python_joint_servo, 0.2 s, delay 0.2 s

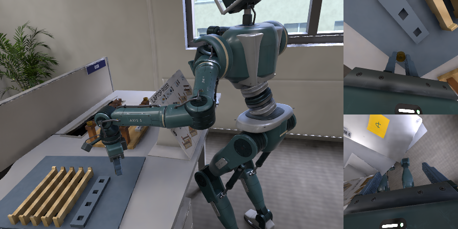R joints 89 44 -80 130 -84 97 -94, 326 -133 209, 0 0 -100, 0 -100 0, 110. L joints 112 135 -109 95 74 -88 37, 91 658 71, 0 0 -100, 96 -28 0, 23. Torso joints 351. Base. Camera -602 930 605, 71 -55 -43, -64 -76 -9
right.servo_j([1.561, 0.760, -1.404, 2.263, -1.474, 1.699, -1.632])
right.gripper.move(0.110)
left.servo_j([1.956, 2.351, -1.907, 1.660, 1.297, -1.542, 0.646])
left.gripper.move(0.023)
torso.move(0.351)
base.move(0.000, 0.000, 0.000)

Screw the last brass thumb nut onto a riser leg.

left.servo_j([2.020, 2.186, -1.899, 1.822, 1.340, -1.679, 1.110])
left.gripper.move(0.013)
